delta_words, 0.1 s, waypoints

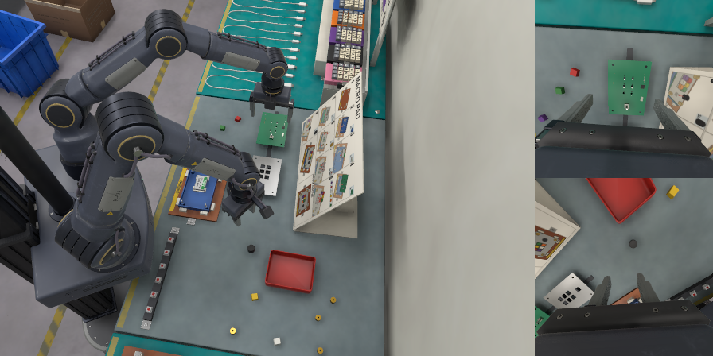R -40 997 505, 0 100 1, -68 0 -74, 46. L 36 1023 886, 0 100 0, 98 0 -19, 110. Base. Camera 1912, 2 85 53, 100 -2 0

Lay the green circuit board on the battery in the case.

R right 60 up 10 near 70 ccw 26 L right 8 down 20 near 4 ccw 2 B500499501
